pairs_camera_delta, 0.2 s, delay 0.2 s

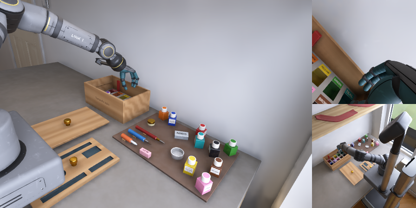R -121 -81 884, 3 88 47, 68 -36 64, 30, tips 12 18 105, 18 61 106, 4 60 105. Base. Camera 472, 9 -88 -46

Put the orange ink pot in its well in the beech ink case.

position x=+69 y=+9 z=-25 rotation rx=+8.6 ry=+12.1 rz=+14.9 grip=+1 thumb thumb_x=+0 thumb_y=-1 thumb_z=+0 index index_x=+0 index_y=+0 index_z=+0 | base forward=+0 left=+0 turn_left=+0.0
